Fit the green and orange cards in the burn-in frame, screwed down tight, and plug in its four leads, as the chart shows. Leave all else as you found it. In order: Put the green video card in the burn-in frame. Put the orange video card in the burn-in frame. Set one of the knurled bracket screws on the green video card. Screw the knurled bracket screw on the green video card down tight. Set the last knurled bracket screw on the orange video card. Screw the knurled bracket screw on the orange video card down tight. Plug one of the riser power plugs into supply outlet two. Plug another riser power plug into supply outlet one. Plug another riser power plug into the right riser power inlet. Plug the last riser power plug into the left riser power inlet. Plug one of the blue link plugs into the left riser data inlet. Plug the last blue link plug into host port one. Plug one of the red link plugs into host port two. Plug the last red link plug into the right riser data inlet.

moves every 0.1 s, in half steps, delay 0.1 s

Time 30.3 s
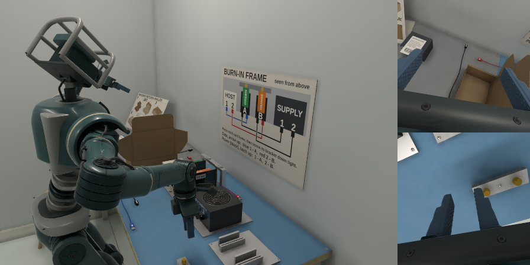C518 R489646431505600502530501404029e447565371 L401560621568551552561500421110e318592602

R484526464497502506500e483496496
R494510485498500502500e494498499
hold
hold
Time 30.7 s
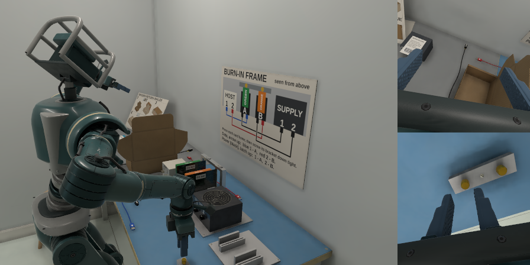C518 R486651424500600500529500404029e444564371 L401560621568551552561500421110e318592602

hold
R504518500
R506536499
R506542499
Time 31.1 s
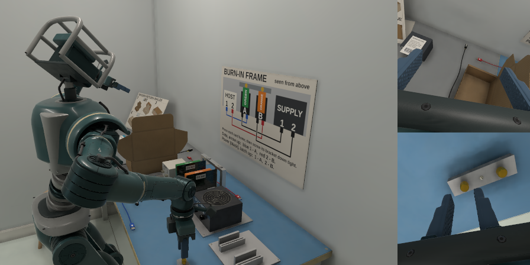C518 R487655424500600500528500404029e447565371 L401560621568551552561500421110e318592602

R502536498
R500526500
R500518500
R500510500
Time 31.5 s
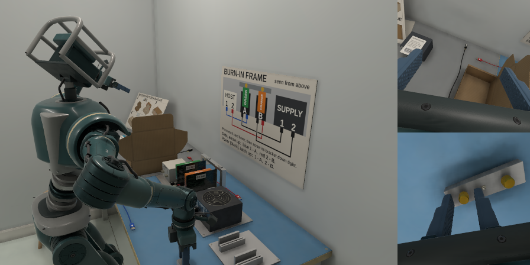C518 R487661424500600500528500404029e451566373 L401560621568551552561500421110e318592602

hold
hold
R500500500500500500470
hold
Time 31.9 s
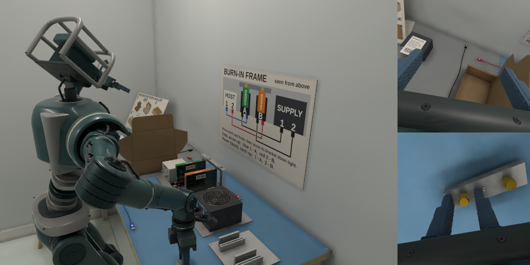C518 R488662424500600500529500404024e451566373 L401560621568551552561500421110e318592602

hold
hold
hold
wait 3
R500492500
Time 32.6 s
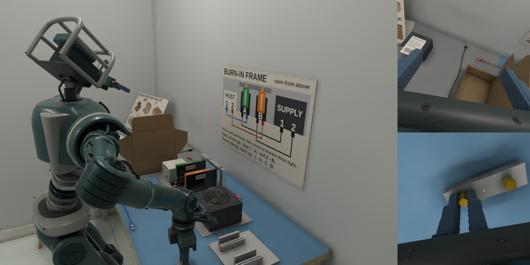C518 R488662424500600500529500404012e451566373 L401560621568551552561500421110e318592602

R500482502
R501458506500498500500
R502438516500494500500e477498492
R507438544500482500500e506512501
